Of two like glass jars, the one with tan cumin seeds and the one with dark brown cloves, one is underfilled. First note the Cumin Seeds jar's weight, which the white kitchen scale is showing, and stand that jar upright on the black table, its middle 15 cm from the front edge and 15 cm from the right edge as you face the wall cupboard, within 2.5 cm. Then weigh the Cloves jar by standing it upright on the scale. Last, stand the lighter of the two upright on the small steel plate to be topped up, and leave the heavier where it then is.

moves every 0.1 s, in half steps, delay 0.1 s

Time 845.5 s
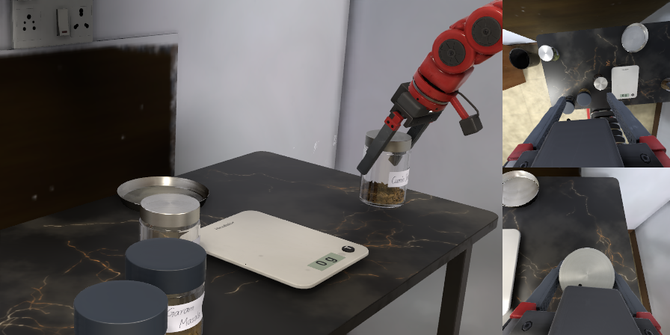C518 R557593552465587536572500570075e622530499 L458514468500600500562500579080e489447430

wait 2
R501494497
hold
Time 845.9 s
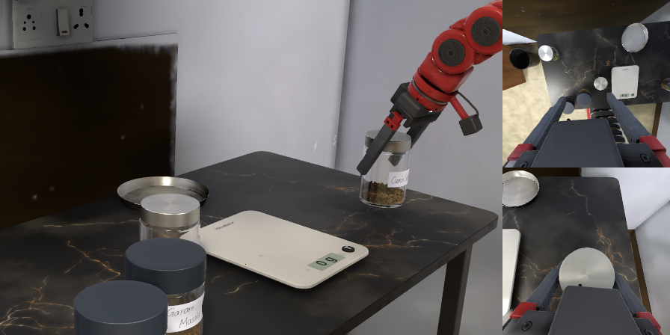C518 R557592552465587536572500570075e622530499 L458514468500600500562500579080e489447430

hold
R501496497
hold
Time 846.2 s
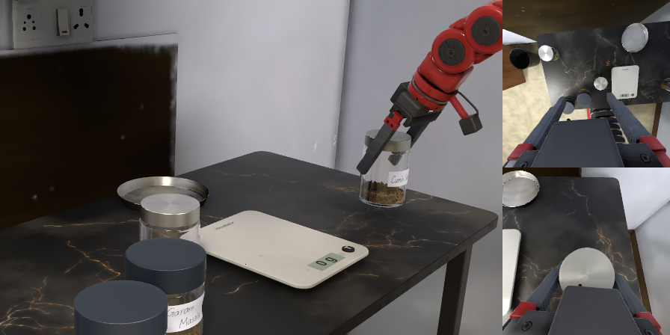C518 R557592552465587536572500570075e622530499 L458514468500600500562500579080e489447430

hold
R501506497
R501514497
R501524497
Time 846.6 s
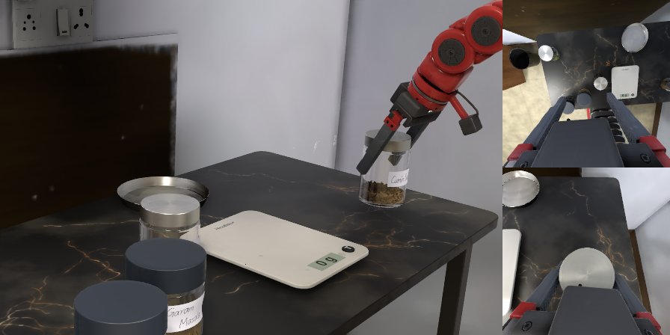C518 R557593552465587536572500570075e621530499 L458514468500600500562500579080e489447430

R502524499
R502520499
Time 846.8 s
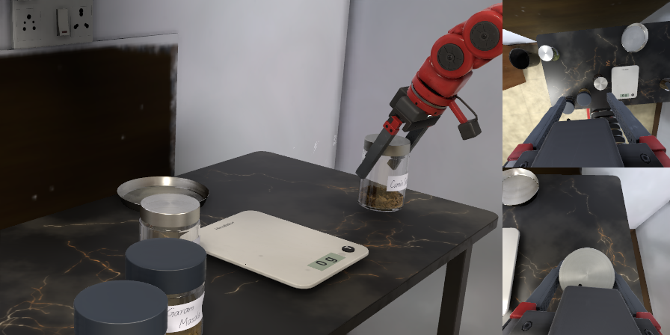C518 R556595552465587536571500570075e621532498 L458514468500600500562500579080e489447430

R502514499
hold
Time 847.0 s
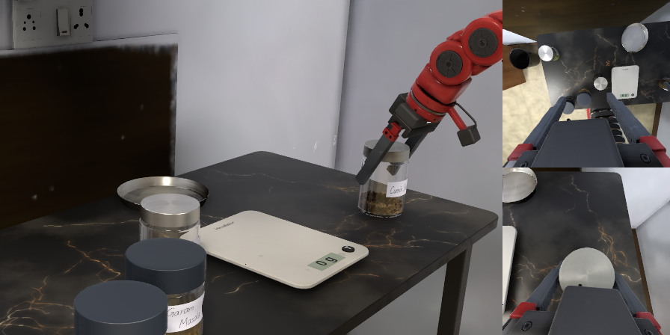C518 R557597552465587536572500570075e621532498 L458514468500600500562500579080e489447430

hold
hold
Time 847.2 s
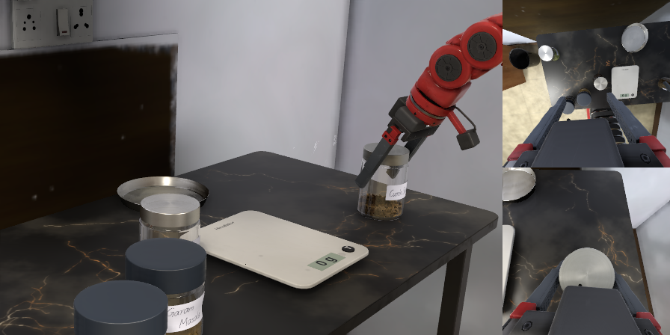C518 R557598552465587536572500570075e621533498 L458514468500600500562500579080e489447430

R501500497500502500510
hold
hold
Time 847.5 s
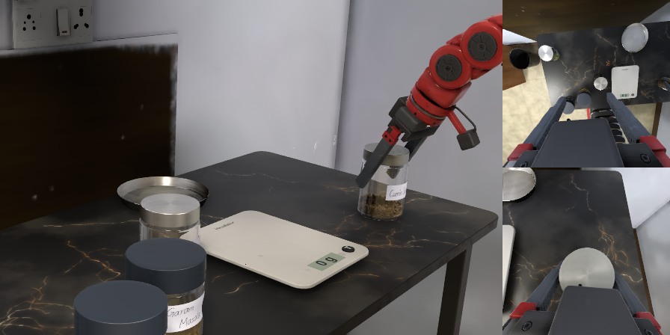C518 R557598552466587536572500569075e621533498 L458514468500600500562500579080e489447430

hold
R502496499
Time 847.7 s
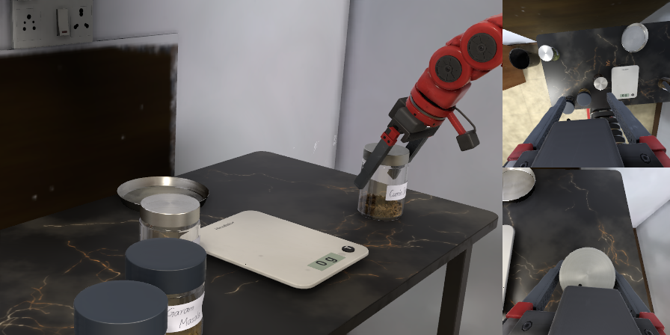C518 R556598552466587536572500569080e620533498 L458514468500600500562500579080e489447430

R508488493
R516474487
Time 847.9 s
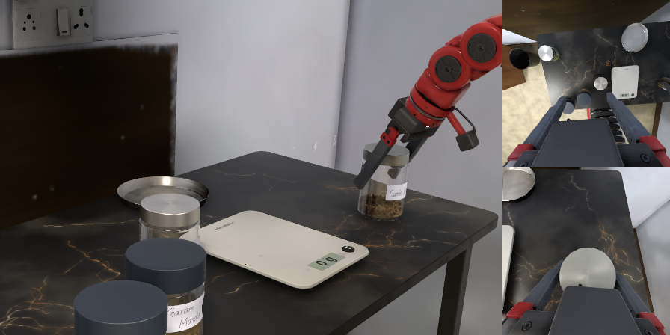C518 R557598552466587536572500569080e621533498 L457514468500600500562500579080e489447430

R528452473
R538430461
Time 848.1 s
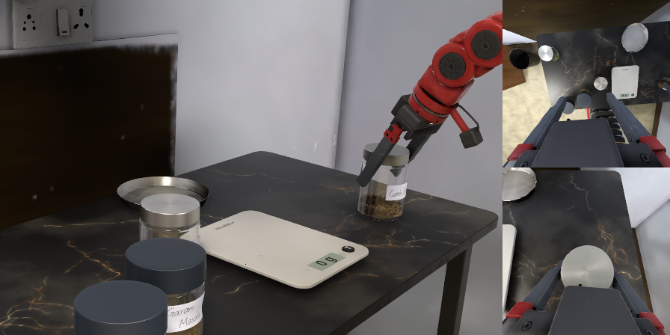C518 R558596550466587536572500569080e622532497 L457514468500600500562500579080e489447430

R542414444501498502500
R539412435
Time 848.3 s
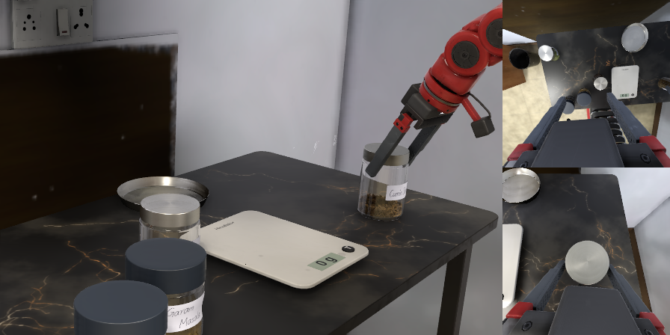C518 R562588546466587537572500569080e629528496 L458514468500600500562500579080e489447430

R512428422498496501500
R478448416497494499500 L501498497
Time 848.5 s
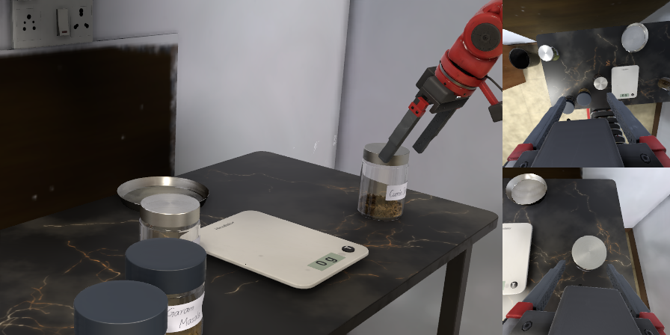C518 R564581540465586537572499569080e633525493 L458514468500600500562500579080e489447430

R442468409498490501500
R421482407500488500500
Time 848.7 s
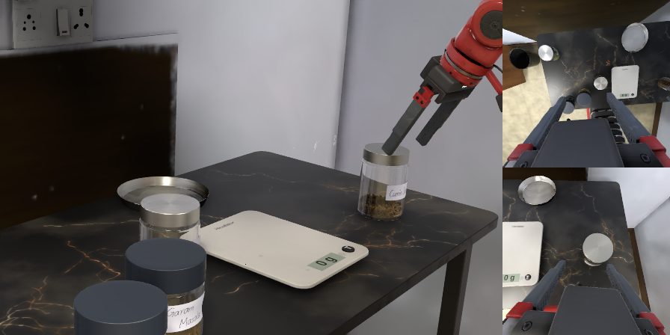C518 R561578533464586535570500571080e631525491 L458514468500600500562500579080e489447430

R407488403500488500500
R404492402497488499500
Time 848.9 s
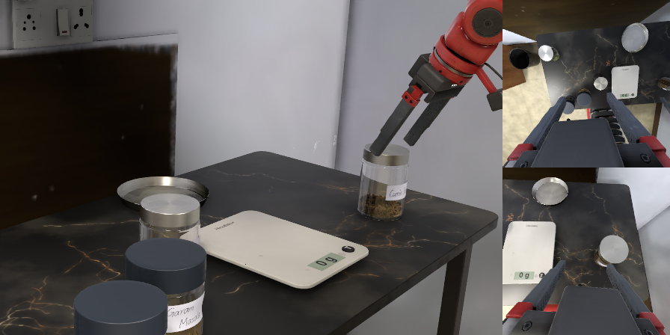C518 R555578527463586535568500573080e629525491 L457514468500600500562500579080e489447430

R402492403498486501500
R404492402498486501500
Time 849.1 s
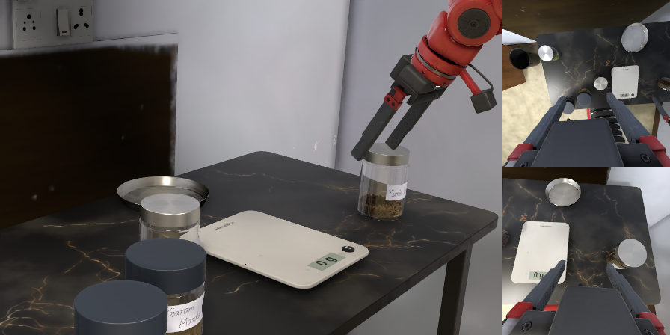C518 R545577517462587533565500576080e619527488 L457514468500600500562500579080e489447430

R404492402500486500500
R404492402500486500500
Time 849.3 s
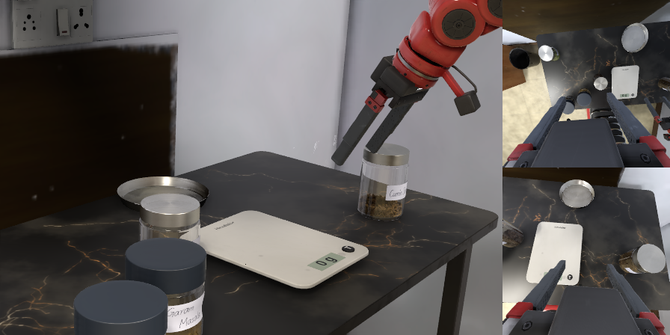C518 R539577511461587531563500578080e616528487 L457514468500600500562500579080e489447430

R404492402500486500500e407500477
R405494404500486500500e406496475
